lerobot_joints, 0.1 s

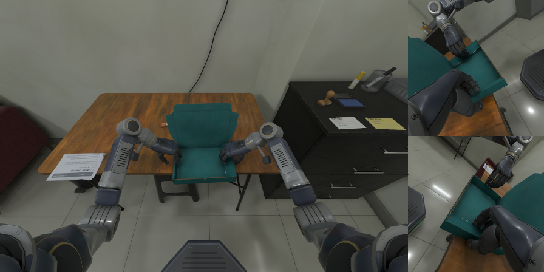R joints 36 38 -48 76 68 -90 -72, 484 -124 34, 1 8 -100, 3 100 8, 35, tips 15 22 124, 21 71 125, 4 72 125, -13 72 122, -27 74 109. L joints 32 35 -36 81 59 -101 -68, 471 149 60, -4 -2 -100, -9 100 -2, 22, tips 15 -28 124, 21 -66 125, 4 -63 125, -12 -66 121, -27 -68 109. Torso joints 529. Base. Head 0 48. Camera 108 -1 639, 67 0 -74, 0 -100 0
{"right_j1.pos": 35.5, "right_j2.pos": 37.5, "right_j3.pos": -47.8, "right_j4.pos": 75.8, "right_j5.pos": 67.7, "right_j6.pos": -89.8, "right_j7.pos": -72.4, "right_grip.pos": 36, "right_thumb_x.pos": 15.0, "right_thumb_y.pos": 22.0, "right_thumb_z.pos": 124.2, "right_index_x.pos": 20.6, "right_index_y.pos": 71.4, "right_index_z.pos": 125.3, "right_middle_x.pos": 3.7, "right_middle_y.pos": 72.3, "right_middle_z.pos": 125.2, "right_ring_x.pos": -12.6, "right_ring_y.pos": 72.2, "right_ring_z.pos": 121.6, "right_little_x.pos": -27.3, "right_little_y.pos": 74.1, "right_little_z.pos": 109.4, "left_j1.pos": 31.7, "left_j2.pos": 35.3, "left_j3.pos": -35.6, "left_j4.pos": 81.2, "left_j5.pos": 59.3, "left_j6.pos": -100.7, "left_j7.pos": -67.9, "left_grip.pos": 22, "left_thumb_x.pos": 14.6, "left_thumb_y.pos": -28.2, "left_thumb_z.pos": 124.3, "left_index_x.pos": 20.9, "left_index_y.pos": -66.1, "left_index_z.pos": 125.3, "left_middle_x.pos": 4.1, "left_middle_y.pos": -63.4, "left_middle_z.pos": 124.7, "left_ring_x.pos": -12.1, "left_ring_y.pos": -65.6, "left_ring_z.pos": 121.4, "left_little_x.pos": -27.5, "left_little_y.pos": -67.7, "left_little_z.pos": 108.7, "t1.pos": 529.0, "forward.pos": 0.0, "left.pos": 0.0, "turn_left.pos": 0.0, "pan.pos": 0.0, "tilt.pos": 48.0}

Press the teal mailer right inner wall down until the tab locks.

{"right_j1.pos": 35.4, "right_j2.pos": 37.6, "right_j3.pos": -48.1, "right_j4.pos": 75.8, "right_j5.pos": 66.7, "right_j6.pos": -89.5, "right_j7.pos": -71.8, "right_grip.pos": 36, "right_thumb_x.pos": 15.2, "right_thumb_y.pos": 22.8, "right_thumb_z.pos": 124.3, "right_index_x.pos": 21.2, "right_index_y.pos": 72.0, "right_index_z.pos": 125.2, "right_middle_x.pos": 3.8, "right_middle_y.pos": 72.2, "right_middle_z.pos": 125.7, "right_ring_x.pos": -12.7, "right_ring_y.pos": 72.2, "right_ring_z.pos": 121.6, "right_little_x.pos": -27.2, "right_little_y.pos": 74.5, "right_little_z.pos": 109.5, "left_j1.pos": 31.5, "left_j2.pos": 35.2, "left_j3.pos": -36.0, "left_j4.pos": 79.8, "left_j5.pos": 58.5, "left_j6.pos": -100.1, "left_j7.pos": -68.2, "left_grip.pos": 29, "left_thumb_x.pos": 14.8, "left_thumb_y.pos": -28.9, "left_thumb_z.pos": 123.9, "left_index_x.pos": 21.0, "left_index_y.pos": -66.1, "left_index_z.pos": 125.6, "left_middle_x.pos": 3.1, "left_middle_y.pos": -76.4, "left_middle_z.pos": 129.7, "left_ring_x.pos": -12.1, "left_ring_y.pos": -66.0, "left_ring_z.pos": 120.6, "left_little_x.pos": -27.4, "left_little_y.pos": -67.1, "left_little_z.pos": 108.7, "t1.pos": 528.2, "forward.pos": 0.0, "left.pos": 0.0, "turn_left.pos": 0.0, "pan.pos": -0.1, "tilt.pos": 48.1}
